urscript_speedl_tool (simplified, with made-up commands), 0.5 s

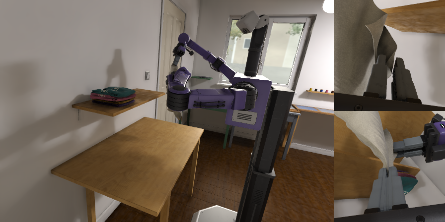R 62 50 1315, -27 85 -45, 36 -35 -86, 2. L 25 170 1224, -36 35 87, -92 0 -38, 14. Base. Camera 638, 2 29 96, 100 -7 0

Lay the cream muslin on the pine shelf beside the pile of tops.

right: speedl(in_tool([-0.001, 0.000, 0.001, -0.01, 0.01, 0.01]), a=5)
right: rq_move(255)
left: speedl(in_tool([0.008, 0.008, -0.037, 0.00, 0.00, 0.00]), a=5)
left: rq_move(218)
set_base([0.000, 0.000, 0.000])
